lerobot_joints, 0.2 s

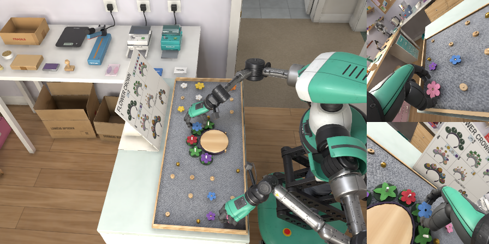R joints 88 30 -66 99 47 -91 60, 595 -61 53, -1 -1 -100, 100 -1 -1, 39, tips 15 19 124, 23 73 125, 6 74 125, -11 42 56, -22 42 51. L joints 124 99 -104 137 61 -80 62, 431 362 45, -1 0 -100, -92 -39 1, 53, tips 15 -13 124, 24 -81 125, 7 -80 125, -10 -40 66, -21 -39 59. Torso joints 177. Base. Camera 515 883 1190, 10 -64 -76, -99 -9 -5
{"right_j1.pos": 87.8, "right_j2.pos": 30.3, "right_j3.pos": -66.3, "right_j4.pos": 99.1, "right_j5.pos": 46.9, "right_j6.pos": -90.5, "right_j7.pos": 59.5, "right_grip.pos": 40, "right_thumb_x.pos": 14.9, "right_thumb_y.pos": 19.3, "right_thumb_z.pos": 124.1, "right_index_x.pos": 23.5, "right_index_y.pos": 72.8, "right_index_z.pos": 125.4, "right_middle_x.pos": 6.4, "right_middle_y.pos": 73.5, "right_middle_z.pos": 125.1, "right_ring_x.pos": -10.6, "right_ring_y.pos": 42.5, "right_ring_z.pos": 55.8, "right_little_x.pos": -22.0, "right_little_y.pos": 41.6, "right_little_z.pos": 50.5, "left_j1.pos": 124.5, "left_j2.pos": 98.8, "left_j3.pos": -104.5, "left_j4.pos": 136.7, "left_j5.pos": 61.0, "left_j6.pos": -80.0, "left_j7.pos": 62.4, "left_grip.pos": 55, "left_thumb_x.pos": 14.6, "left_thumb_y.pos": -12.5, "left_thumb_z.pos": 124.2, "left_index_x.pos": 24.2, "left_index_y.pos": -80.7, "left_index_z.pos": 125.2, "left_middle_x.pos": 6.5, "left_middle_y.pos": -80.5, "left_middle_z.pos": 125.3, "left_ring_x.pos": -9.7, "left_ring_y.pos": -40.2, "left_ring_z.pos": 65.8, "left_little_x.pos": -21.5, "left_little_y.pos": -39.3, "left_little_z.pos": 59.3, "t1.pos": 177.2, "forward.pos": 0.0, "left.pos": 0.0, "turn_left.pos": 0.0}

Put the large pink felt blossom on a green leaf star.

{"right_j1.pos": 87.5, "right_j2.pos": 30.1, "right_j3.pos": -66.5, "right_j4.pos": 98.8, "right_j5.pos": 46.6, "right_j6.pos": -90.2, "right_j7.pos": 59.6, "right_grip.pos": 25, "right_thumb_x.pos": 15.9, "right_thumb_y.pos": 32.9, "right_thumb_z.pos": 121.5, "right_index_x.pos": 22.7, "right_index_y.pos": 65.4, "right_index_z.pos": 124.3, "right_middle_x.pos": 6.1, "right_middle_y.pos": 66.1, "right_middle_z.pos": 123.2, "right_ring_x.pos": -10.8, "right_ring_y.pos": 42.7, "right_ring_z.pos": 55.6, "right_little_x.pos": -21.5, "right_little_y.pos": 41.6, "right_little_z.pos": 50.4, "left_j1.pos": 123.8, "left_j2.pos": 98.8, "left_j3.pos": -104.9, "left_j4.pos": 137.1, "left_j5.pos": 59.7, "left_j6.pos": -80.0, "left_j7.pos": 63.4, "left_grip.pos": 55, "left_thumb_x.pos": 14.7, "left_thumb_y.pos": -12.2, "left_thumb_z.pos": 124.2, "left_index_x.pos": 24.2, "left_index_y.pos": -80.8, "left_index_z.pos": 125.2, "left_middle_x.pos": 6.5, "left_middle_y.pos": -80.4, "left_middle_z.pos": 125.2, "left_ring_x.pos": -9.7, "left_ring_y.pos": -40.2, "left_ring_z.pos": 65.8, "left_little_x.pos": -21.1, "left_little_y.pos": -39.1, "left_little_z.pos": 58.8, "t1.pos": 177.2, "forward.pos": 0.0, "left.pos": 0.0, "turn_left.pos": 0.0}
